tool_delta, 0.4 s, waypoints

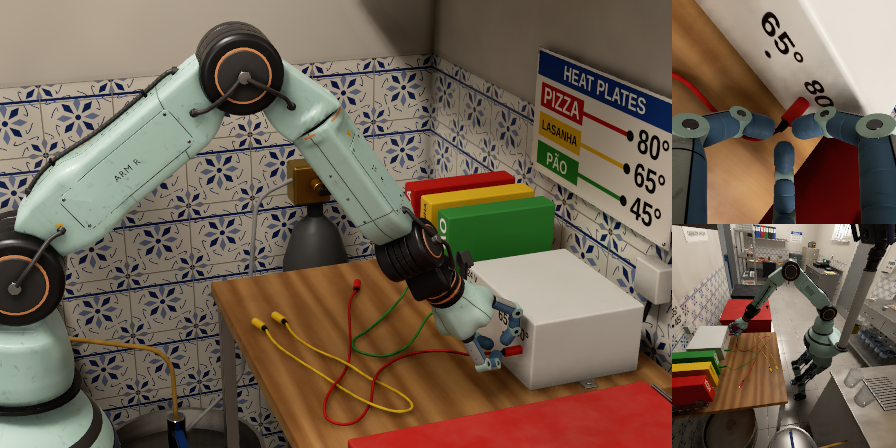R 243 755 1368, 57 77 28, 62 -19 -76, 17, tips 0 -17 132, 14 8 132, -14 8 132. Base. Camera 817, 0 37 93, 100 0 0

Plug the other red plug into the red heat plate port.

R498462463507502488501t500500501i501501500m499501500 B499500500
